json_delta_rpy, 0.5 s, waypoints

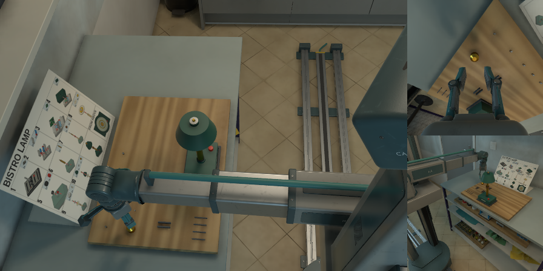R 63 757 112, 0 0 -100, 73 68 0, 39. Base. Camera -320 394 1218, 52 13 -85, 11 -99 -8

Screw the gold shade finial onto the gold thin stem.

{"arm": {"position": {"x": -6.6, "y": 4.3, "z": -70.3}, "rotation": {"roll": 0.0, "pitch": 0.0, "yaw": 2.9}}, "base": {"forward": -0.2, "left": 0.0, "turn_left": 0.0}}
